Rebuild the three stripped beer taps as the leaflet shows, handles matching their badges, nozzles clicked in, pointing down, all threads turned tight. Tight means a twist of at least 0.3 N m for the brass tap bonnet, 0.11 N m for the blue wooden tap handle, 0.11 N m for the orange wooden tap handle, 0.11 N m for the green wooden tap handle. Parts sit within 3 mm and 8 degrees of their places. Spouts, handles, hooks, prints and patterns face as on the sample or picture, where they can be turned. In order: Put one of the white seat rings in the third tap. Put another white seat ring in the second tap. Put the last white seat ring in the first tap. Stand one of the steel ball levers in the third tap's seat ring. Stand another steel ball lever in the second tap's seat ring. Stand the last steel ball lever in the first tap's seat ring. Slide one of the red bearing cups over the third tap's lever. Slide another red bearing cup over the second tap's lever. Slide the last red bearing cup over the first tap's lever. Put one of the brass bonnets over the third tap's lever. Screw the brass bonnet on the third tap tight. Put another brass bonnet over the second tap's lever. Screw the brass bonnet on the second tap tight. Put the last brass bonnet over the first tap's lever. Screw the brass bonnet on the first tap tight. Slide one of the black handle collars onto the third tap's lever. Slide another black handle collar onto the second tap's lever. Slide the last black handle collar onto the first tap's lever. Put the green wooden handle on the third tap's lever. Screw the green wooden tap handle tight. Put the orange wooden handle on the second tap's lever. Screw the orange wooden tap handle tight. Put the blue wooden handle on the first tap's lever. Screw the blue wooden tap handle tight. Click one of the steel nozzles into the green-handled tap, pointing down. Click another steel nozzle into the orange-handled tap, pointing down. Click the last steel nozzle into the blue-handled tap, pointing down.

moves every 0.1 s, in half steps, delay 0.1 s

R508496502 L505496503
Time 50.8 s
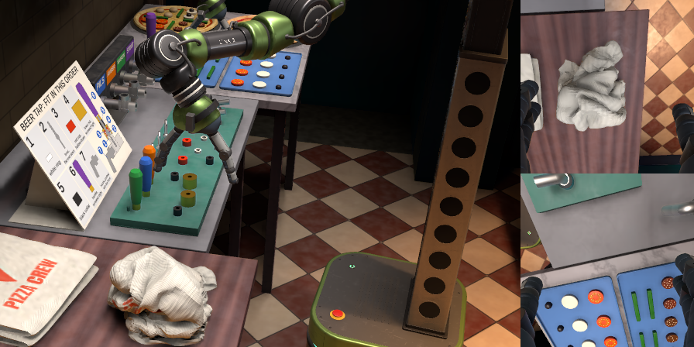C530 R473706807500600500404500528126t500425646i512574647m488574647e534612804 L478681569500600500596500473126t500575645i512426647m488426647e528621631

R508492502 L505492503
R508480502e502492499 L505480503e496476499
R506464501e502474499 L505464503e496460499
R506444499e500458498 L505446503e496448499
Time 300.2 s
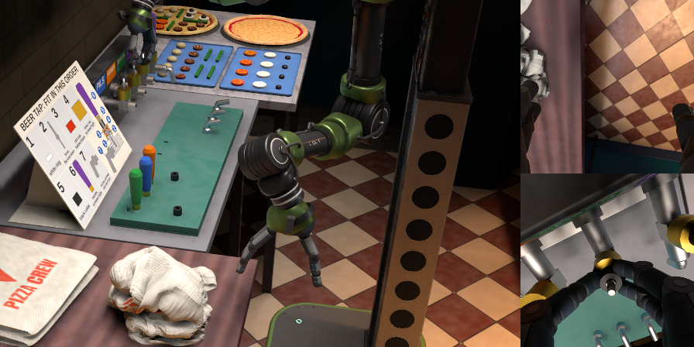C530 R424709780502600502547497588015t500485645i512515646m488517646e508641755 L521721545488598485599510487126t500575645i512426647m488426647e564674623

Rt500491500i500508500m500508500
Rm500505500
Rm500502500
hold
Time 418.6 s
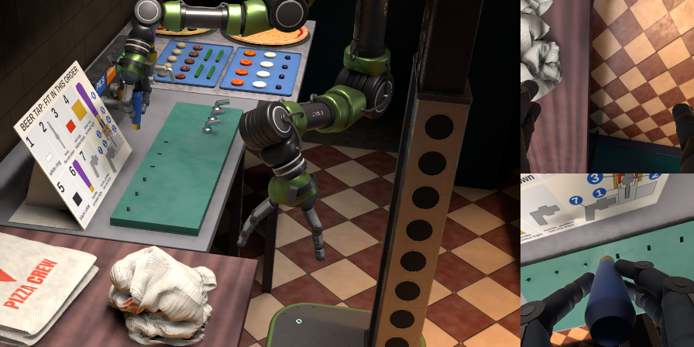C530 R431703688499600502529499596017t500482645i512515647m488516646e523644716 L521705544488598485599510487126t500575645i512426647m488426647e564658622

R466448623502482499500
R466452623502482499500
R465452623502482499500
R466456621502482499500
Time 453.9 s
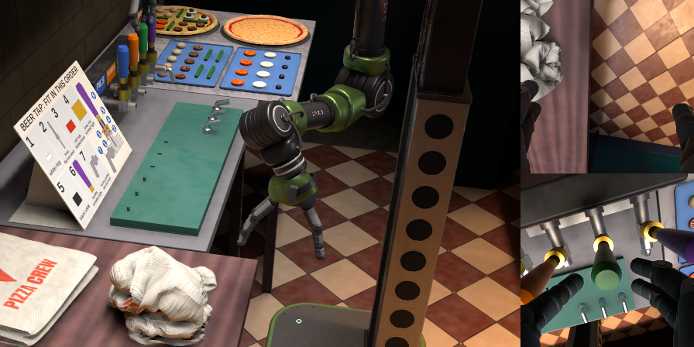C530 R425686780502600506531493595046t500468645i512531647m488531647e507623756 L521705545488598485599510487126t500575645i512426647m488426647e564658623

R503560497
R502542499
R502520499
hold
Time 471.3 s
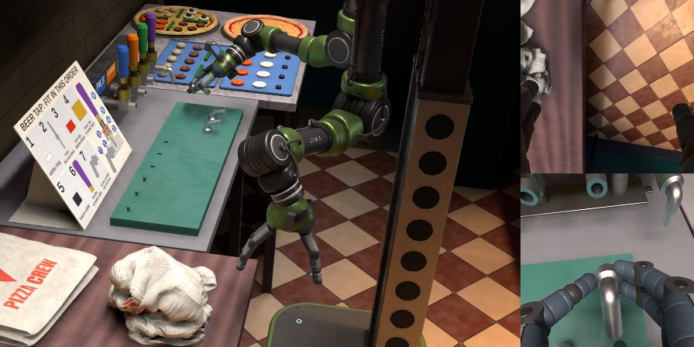C530 R463728775424563514517499599016t500482643i512514646m488516646e569672727 L521719545488598485599510487126t500575645i512426647m488426647e564672622

R467498502509500547500
R465498503509500547500t500526487
R461498502507500546500
R458500501507500546500
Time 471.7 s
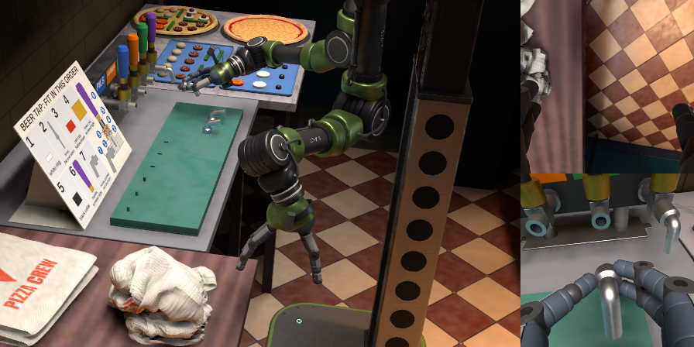C530 R456727776409539517518499598016t500482643i512514646m488516646e567672729 L521719544488598485599510487126t500575645i512426647m488426647e564672622

R455500504507502542500
R455500504507502535500
R459498505505502528500
R466498505504500518500
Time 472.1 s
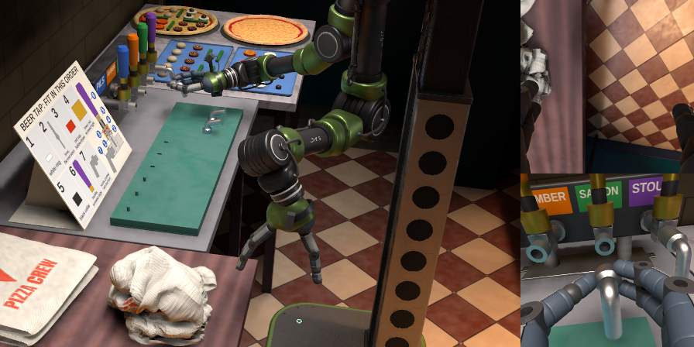C530 R448727777403515519519500598016t500482643i512514646m488516646e558670736 L521719545488598485599510487126t500575645i512426647m488426647e564672622

R478498503
R488498502
hold
hold
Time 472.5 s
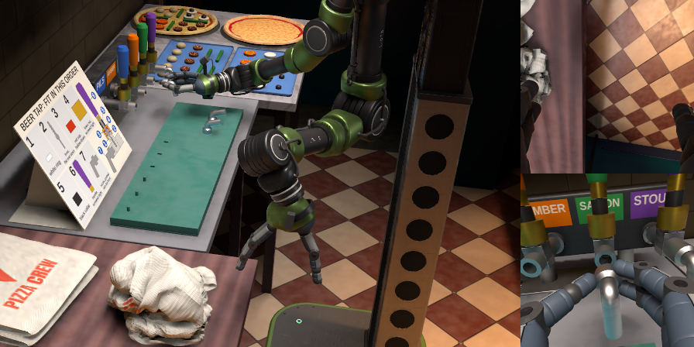C530 R444727778402510519519500598016t500482643i512514646m488516646e554669739 L521719545488598485599510487126t500575645i512426647m488426647e564672622

Rt500526488m500474487
hold
R497498499
R492496501499502503500
R484494501
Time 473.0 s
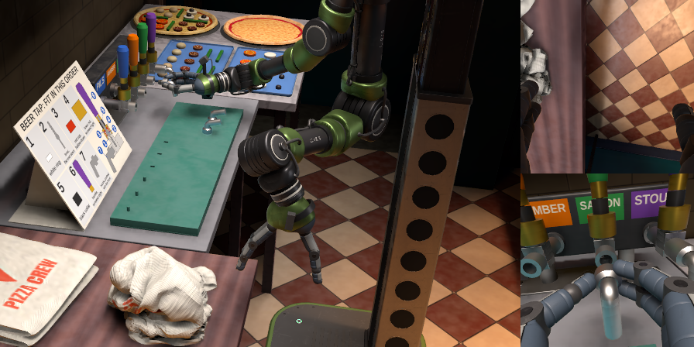C530 R443726777402510519519500598016t500482643i512514646m488516646e554669739 L521719545488598485599510487126t500575645i512426647m488426647e564672622

R478494503499502503500
R474494504
R474498504
R473498502
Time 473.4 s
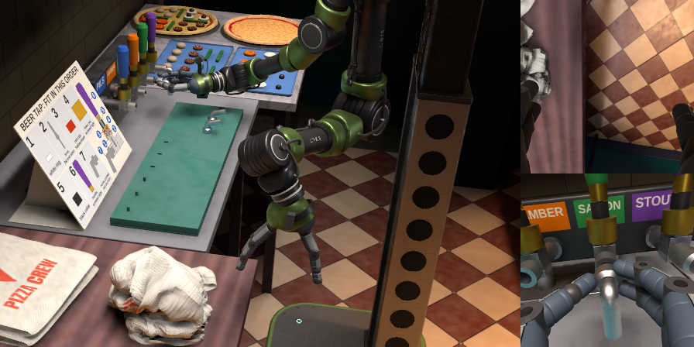C530 R439726778402509520520501598016t500482643i512514645m488516646e550668742 L521719545488598485599510487126t500575645i512426647m488426647e564672622

R472498503
R472496503
R468496504
R470498504t500527486i500478490m500476489
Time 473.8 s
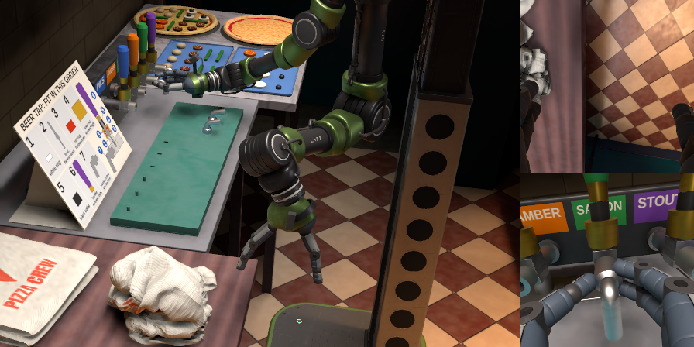C530 R437726779402509520520501598016t500482643i512514645m488516646e546666744 L521719545488598485599510487126t500575645i512426647m488426647e564672622

R466498507
R466498507
hold
hold
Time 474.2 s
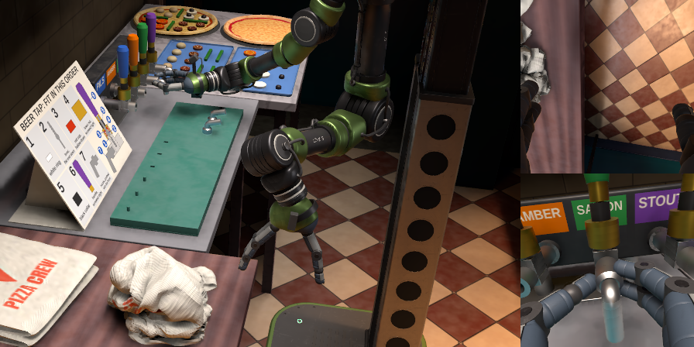C530 R436726778402509520520501598016t500483642i512515645m488517646e545665745 L522719544488598485599510487126t500575645i512426647m488426647e564672622

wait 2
R477498506
R485498505
R494498502 L494500502
R501498502
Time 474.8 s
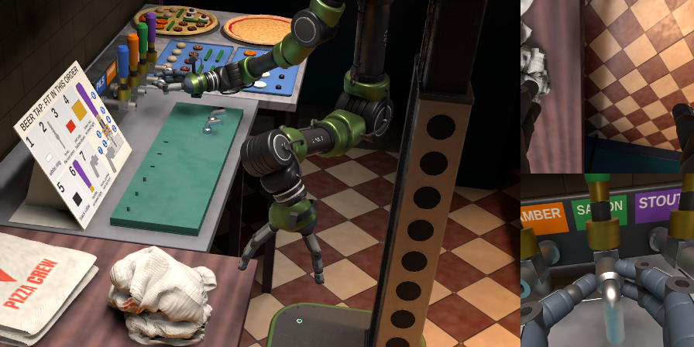C530 R436726778402509520520501598016t500483642i512515645m488517646e546666744 L522719544488598485599510487126t500575645i512426647m488426647e564672622

R504498501
R504498501
R504498499
hold
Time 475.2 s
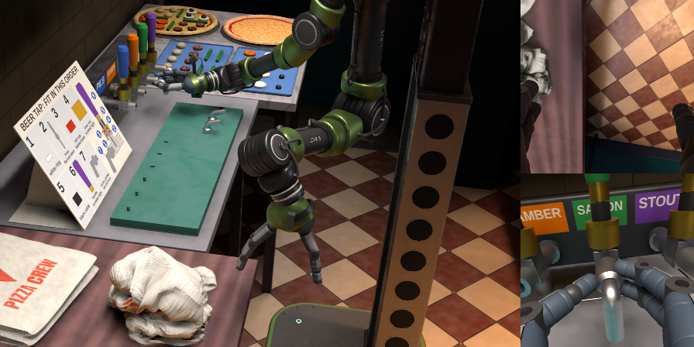C530 R436726778402509520520501598016t500483642i512515645m488517646e547667743 L521719545488598485599510487126t500575645i512426647m488426647e564672622

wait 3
Rt500520491i500483493m500481492
Rt500507498i500494498m500493498
R506500500t500499500i500501500m500501500
Rt500498500i500502500m500502500
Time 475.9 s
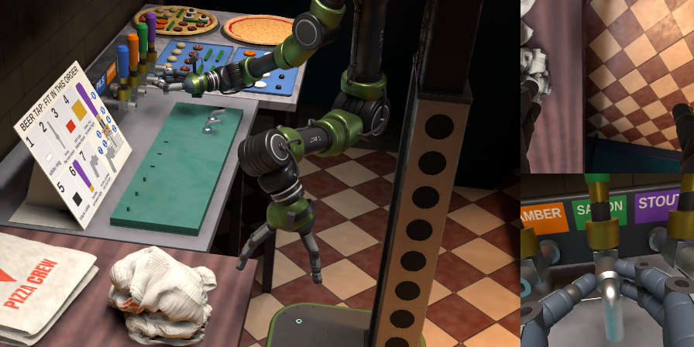C530 R437726778402509520520501598018t500481643i512516646m488518646e547667743 L521719545488598485599510487126t500575645i512426647m488426647e564672623

Rt500497500i500503500m500503500
Ri500503500m500503500
hold
hold
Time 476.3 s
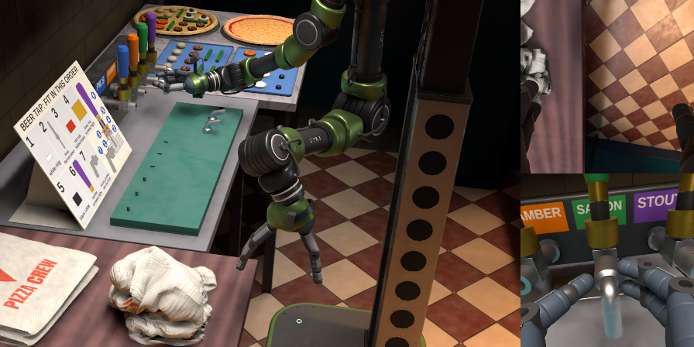C530 R437726778402509520520501598025t500478643i512519646m488522647e547667743 L521719545488598485599510487126t500575645i512426647m488426647e564672623

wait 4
R504498499
R516498497
R530498494t500499500i500502500m500502500
R556496490498500494500t500498501i500505500m500503500
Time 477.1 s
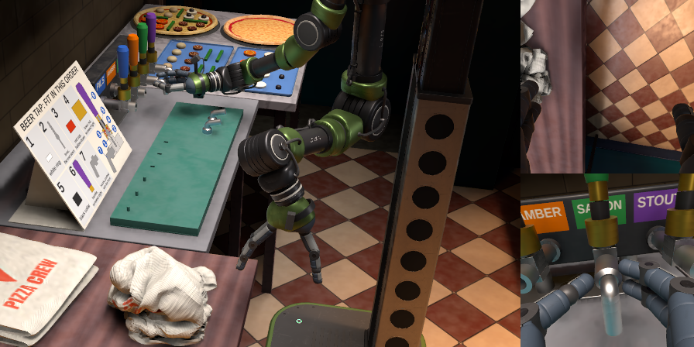C530 R439726778402509520520501598026t500478643i512520646m488522647e550668742 L521719545488598485599510487126t500575645i512426647m488426647e564672623

R577496483497500484500t500497502
R581496478495500472500t500497502
R574494474494498462500i500502501
R557494475492498456500t500498501
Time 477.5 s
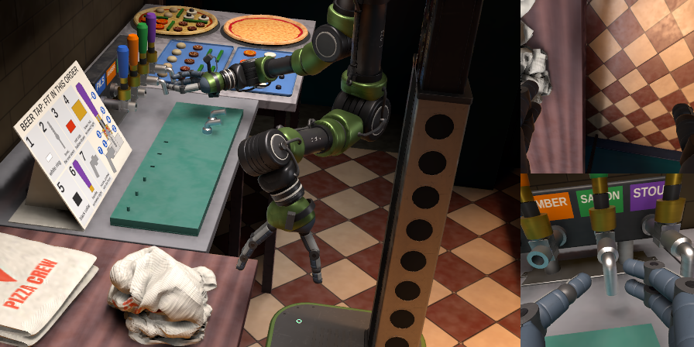C530 R451726775404523519519500598032t500475645i512524646m488525647e564672731 L521719545488598485599510487126t500575645i512426647m488426647e564672623

R549496478491498454500
R542498480493500454500
R539498479493500454500
R536498480493500454500
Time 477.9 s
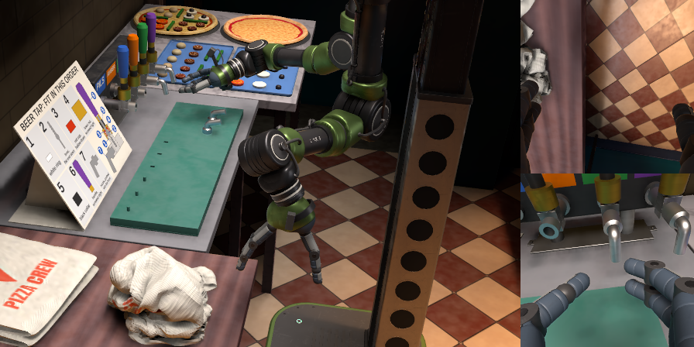C530 R459726771414549516519499598034t500474646i512525647m488525647e572672724 L521719545488598485599510487126t500575645i512426647m488426647e564672622

R534496481491500454500
R531498479491498454500
R529498480491498454500
R527500481491498453500
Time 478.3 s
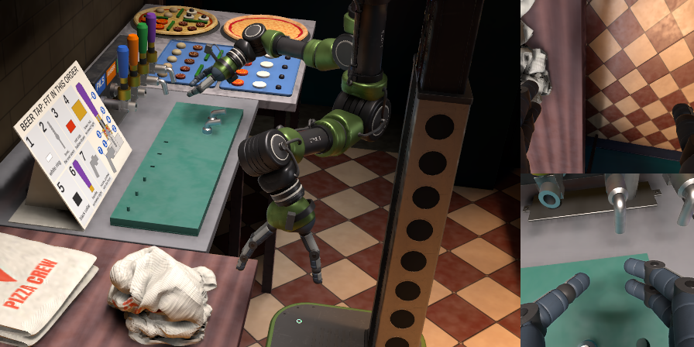C530 R465727767431571513518499598034t500474646i512525647m488525647e573672723 L521719545488598485599510487126t500575645i512426647m488426647e564672622

R525500481491498453500
R525500479493498452500
R524500482493498454500
R523502480493498454500
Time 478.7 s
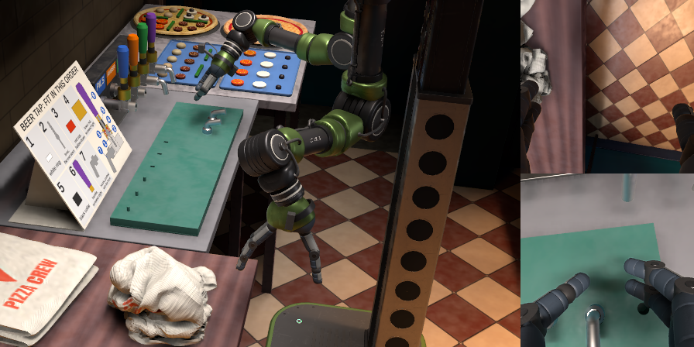C530 R470727764454588509516499599034t500474646i512525647m488525647e569672726 L521719545488598485599510487126t500575645i512426647m488426647e564672622

R522502482491500454500
R521504481491500453500
R521506481491500453500
R519508481491498454500
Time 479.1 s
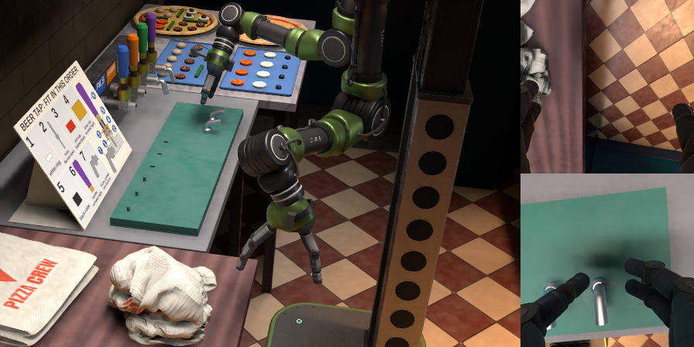C530 R474728760480598504516499599034t500474646i512525647m488525647e561671730 L521719545488598485599510487126t500575645i512426647m488426647e564672622

R519508481492498456500
R516508484494498462500
R513510487494498468500
R510512491497498478500
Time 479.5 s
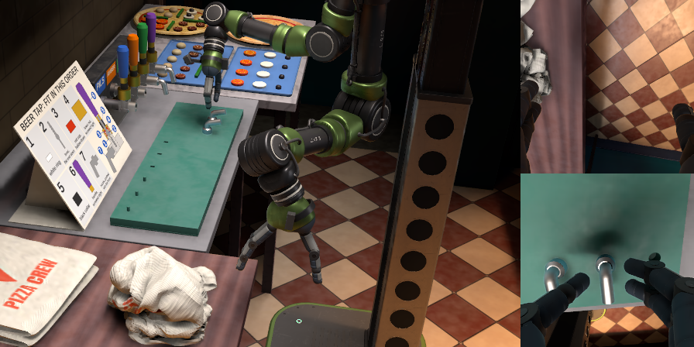C530 R477730757503600500515500599034t500474646i512525647m488525647e554670734 L521719545488598485599510487126t500575645i512426647m488426647e564672622

R506512494497500484500
hold
R504502499
hold
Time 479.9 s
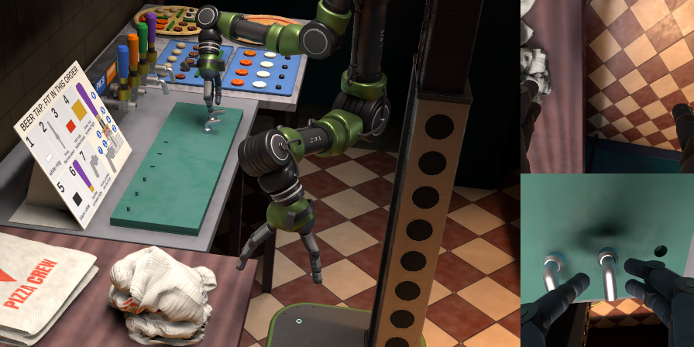C530 R478732757511599499515500599034t500474646i512525647m488525647e551669735 L521719545488598485599510487126t500575645i512426647m488426647e564672623

hold
R502510499
R502522499
R502534499
R501540502
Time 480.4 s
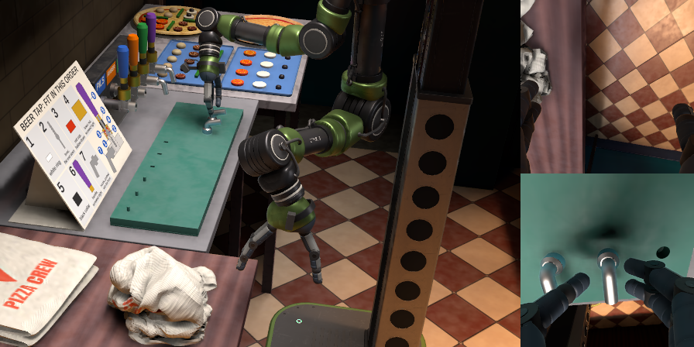C530 R478735756510599498515500599034t500474646i512525647m488525647e551669735 L521719545488598485599510487126t500575645i512426647m488426647e564672623

R501540502
R503534501
R502524499
R502516499
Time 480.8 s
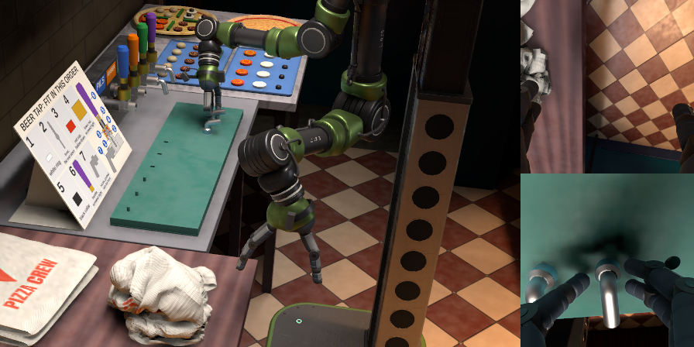C530 R478741757510599498515500599034t500474646i512525647m488525647e550669735 L521719545488598485599510487126t500575645i512426647m488426647e564672623

hold
hold
Ri500501500
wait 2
Rt500505500i500495500m500495500
hold
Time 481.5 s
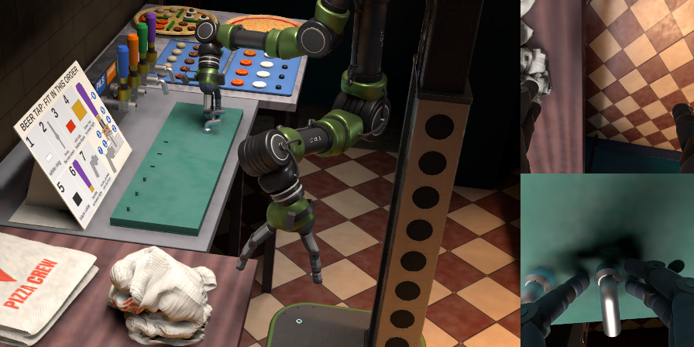C530 R478742757510599499515500599034t500474646i512525647m488525647e549669735 L521719545488598485599510487126t500575645i512426647m488426647e564672623

Rt500505500m500495500
Rt500505500i500495500m500495500
Rt500505500i500495500m500495500
Rt500505500i500495500m500495500
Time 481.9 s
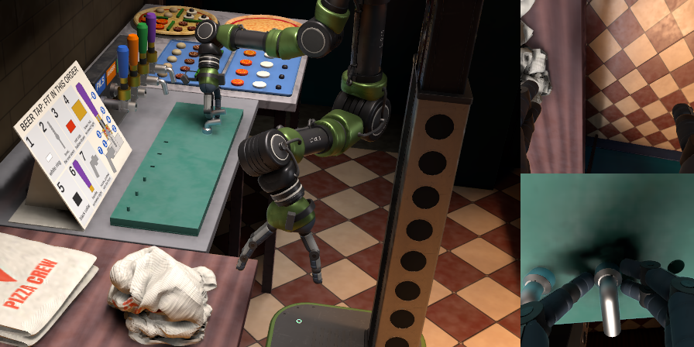C530 R478742757510599499515500599023t500480646i512520647m488519647e549669735 L521719545488598485599510487126t500575645i512426647m488426647e564672623

Rt500500499i500498500m500500499
Rt500512495i500491497m500491497
R502502499t500524488i500482492m500482492
Rt500532483i500476489m500474489
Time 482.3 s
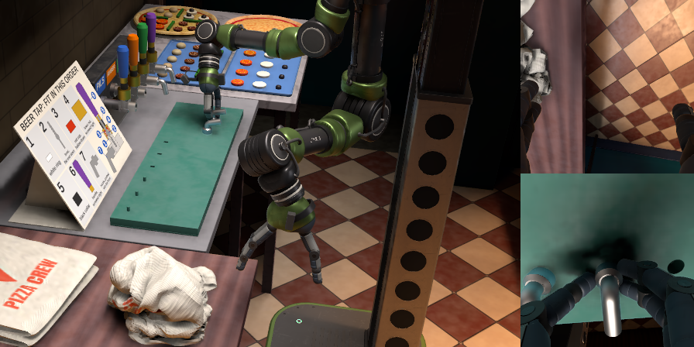C530 R478743757510599499515500599018t500482645i512518646m488518646e549669735 L521719545488598485599510487126t500575645i512426647m488426647e564672623

R502494499
R502480499t500529485m500475489
R500464500501500504500t500528485
R496450499502500512500
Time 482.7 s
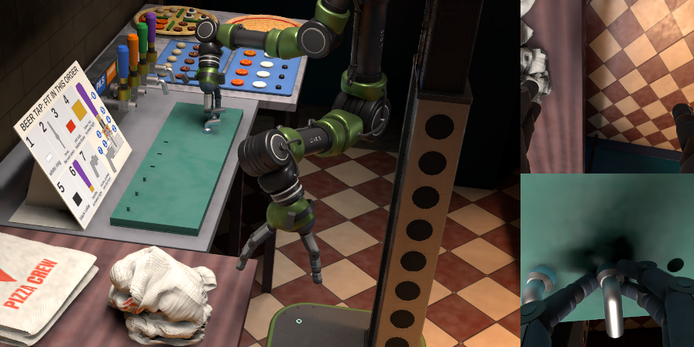C530 R478740757510599499515500599017t500484644i512517646m488518646e550669735 L521719545488598485599510487126t500575645i512426647m488426647e564672623

R491448499503500522500
R486456496504500532500
R484466495507500540500
R481476494508500544500
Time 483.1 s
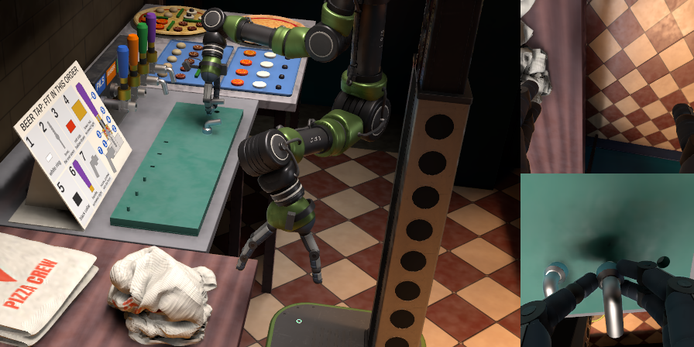C530 R475733756493600501515500599017t500484644i512517646m488518646e557671732 L521719545488598485599510487126t500575645i512426647m488426647e564672623

R479480494509502546500
R477484495507502548500
R477488495507502548500
R477490495507500548500
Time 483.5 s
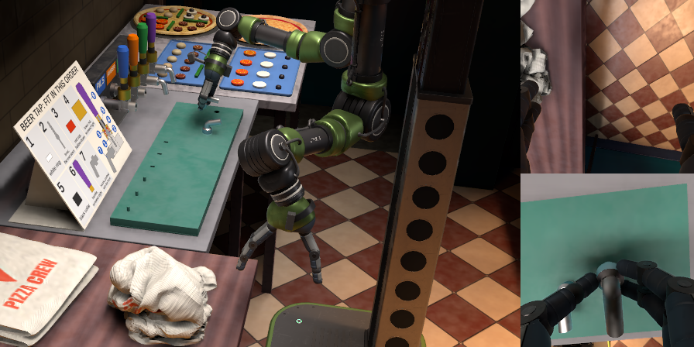C530 R470730755466594506516499599017t500484644i512517646m488518646e567672727 L521719545488598485599510487126t500575645i512426647m488426647e564672622

R477492495509500547500
R475492495509502547500
R475494495509502546500
R473494496507502546500
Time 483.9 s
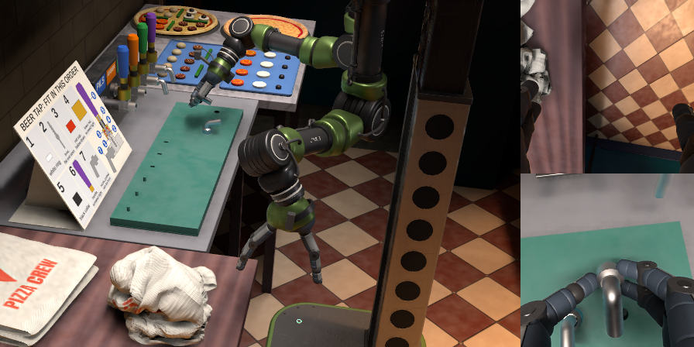C530 R465728754442581511517499599017t500484644i512517646m488518646e574672722 L521719545488598485599510487126t500575645i512426647m488426647e564672622

R473496496507500548500
R473496496507500548500
R472498497507500548500
R469498495507502546500
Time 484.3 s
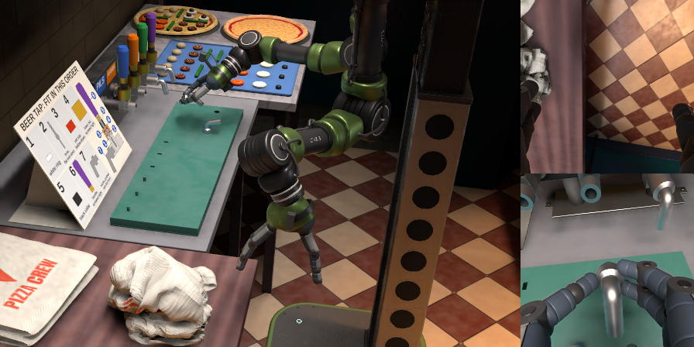C530 R459727754422561514517499599017t500484644i512517646m488518646e578672720 L521719545488598485599510487126t500575645i512426647m488426647e564672622

R467498496509502546500
R463498497509502547500t500527486i500476489m500474488
R461500498509500547500
R458500499507500546500
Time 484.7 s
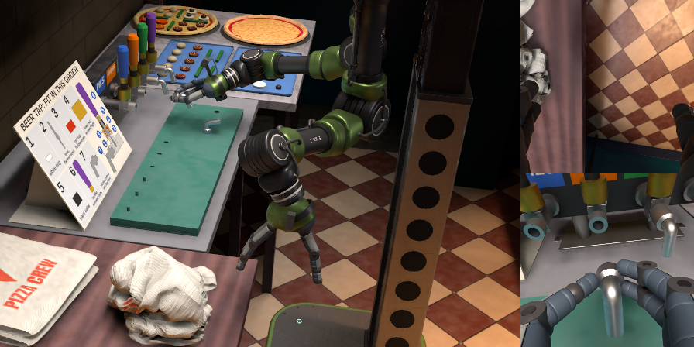C530 R453727753408536517518499598017t500484644i512517646m488517646e575672722 L521719545488598485599510487126t500575645i512426647m488426647e564672622

R454500500507500542500
R454500500505502536500
R458500501505502528500
R465498503504500518500
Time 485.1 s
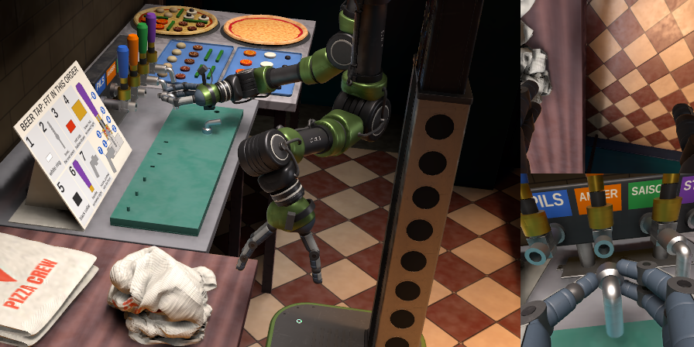C530 R444727754403514519519500598017t500484644i512517646m488517646e566672727 L521719545488598485599510487126t500575645i512426647m488426647e564672622

R475496502
hold
hold
hold
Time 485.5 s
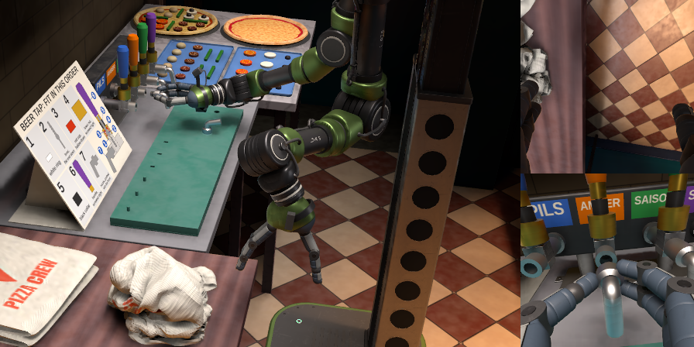C530 R441726754402510518518500598017t500484644i512517646m488517646e562672729 L521719545488598485599510487126t500575645i512426647m488426647e564672623

R497498499503500501500
R491498499506502500500
R481498500
R475498502
R472498503
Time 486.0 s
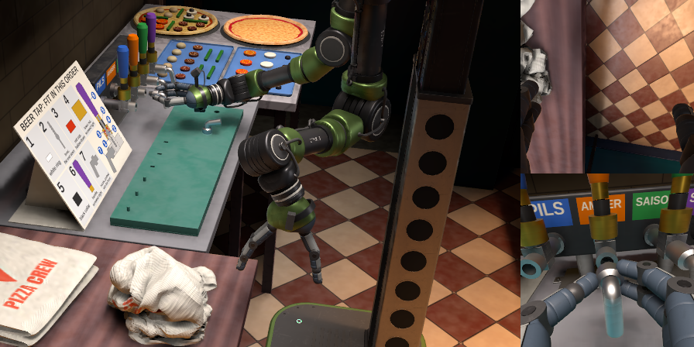C530 R439726754402510520519497598017t500484644i512517646m488517646e560671729 L521719545488598485599510487126t500575645i512426647m488426647e564672622

R472498503
R472498505
R472496505
R470496504
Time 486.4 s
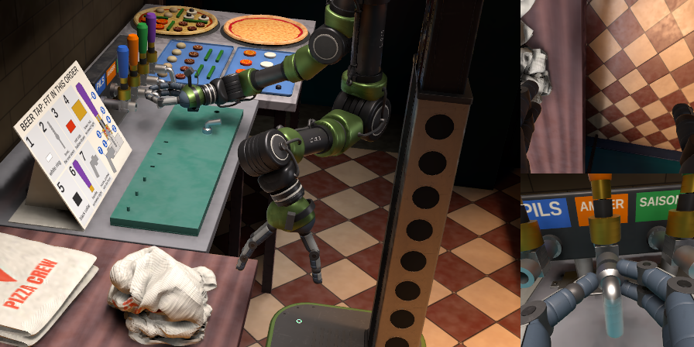C530 R434726754402510520519497598017t500484644i512517646m488517646e555670731 L521719545488598485599510487126t500575645i512426647m488426647e564672622

R468496504
R468496506t500528485i500477490m500476489
R466496507
hold
